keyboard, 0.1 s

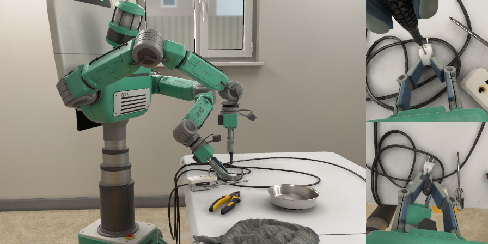R 174 313 1403, 0 100 0, -12 0 -99, 16. L 151 410 1409, 68 72 -15, -22 0 -98, 17. Base. Camera 1168, 0 15 99, 100 1 0

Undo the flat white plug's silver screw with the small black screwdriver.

R> q12 x9 L> x7
